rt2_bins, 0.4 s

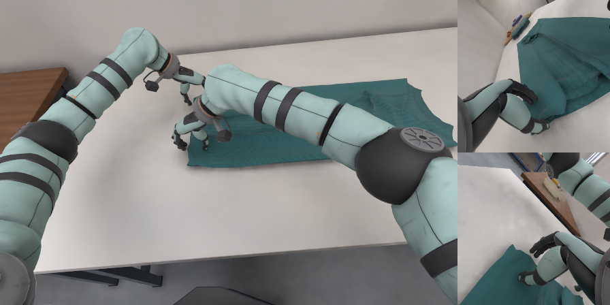R 471 242 831, 0 0 -100, -19 98 0, 41, tips 12 13 105, 18 66 105, 4 66 105. L 633 295 832, 1 0 -100, -51 86 -1, 42, tips 12 -12 105, 18 -66 105, 3 -67 105. Base. Head 18 42. Camera 191 28 1267, 53 23 -82, 30 -95 -7

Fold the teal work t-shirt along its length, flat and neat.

0 128 129 122 128 128 128 124 128 128 128 128 128 128 128 128 128 128 127 122 128 128 128 123 128 128 128 128 128 128 128 128 128 128 128 128 128 128
